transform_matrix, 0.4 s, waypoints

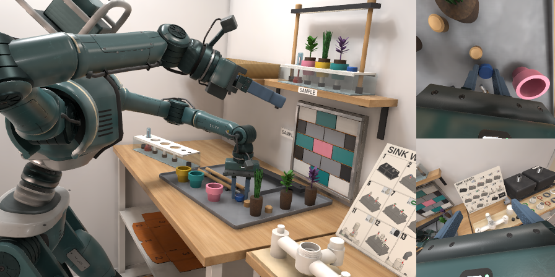R 480 -304 424, 91 7 -40, 8 -100 0, 110. L 530 174 26, 0 -1 -100, -99 17 0, 31. Base. Camera 301 -1046 517, 9 97 -24, 100 -8 5
right matrix: 0.403 0.081 0.912 0.480 0.033 -0.997 0.074 -0.304 0.915 0.000 -0.404 0.424; gripper: 0.110
left matrix: -0.169 -0.986 -0.005 0.530 -0.986 0.169 -0.007 0.174 0.008 0.003 -1.000 0.026; gripper: 0.031
base: 0.000 0.000 0.000

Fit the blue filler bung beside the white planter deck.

right matrix: 0.403 0.081 0.912 0.480 0.033 -0.997 0.073 -0.303 0.915 0.001 -0.404 0.423
left matrix: -0.169 -0.986 -0.002 0.515 -0.986 0.169 -0.008 0.213 0.008 0.001 -1.000 0.072; gripper: 0.026
